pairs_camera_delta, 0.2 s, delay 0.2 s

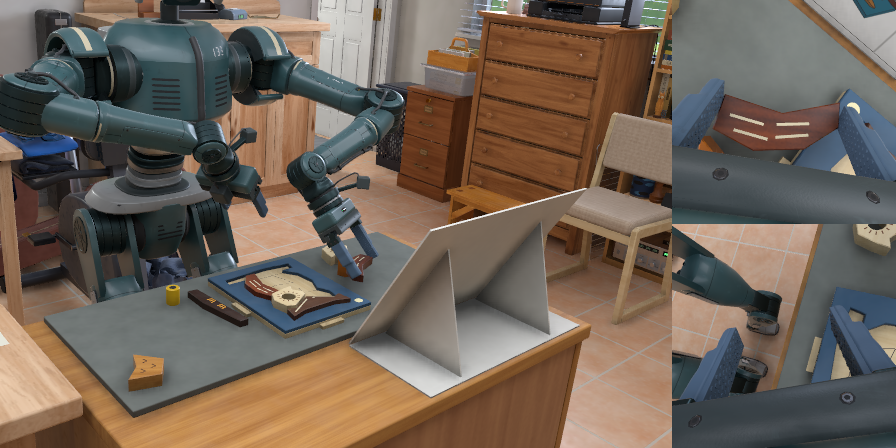R -183 -35 1455, 20 52 83, 92 19 -35, 73. L 53 73 1426, 53 85 7, -36 30 -89, 95. Base. Camera 633, 7 -94 -35

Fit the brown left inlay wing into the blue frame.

R: position x=+0 y=+0 z=+0 | L: position x=-19 y=-1 z=-2 rotation rx=-0.5 ry=+16.8 rz=+6.0 grip=-10
